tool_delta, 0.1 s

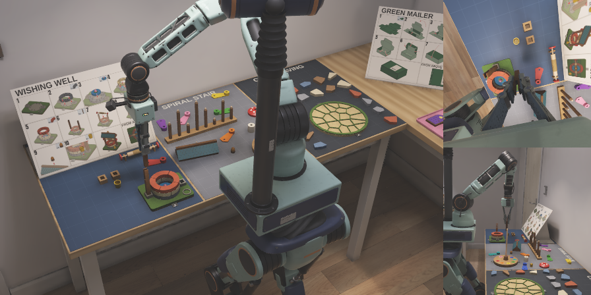R -241 1008 1279, 0 100 1, -48 -1 88, 13. Base. Camera 1957, 0 62 78, 100 0 0

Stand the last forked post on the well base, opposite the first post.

R460466497501499500487
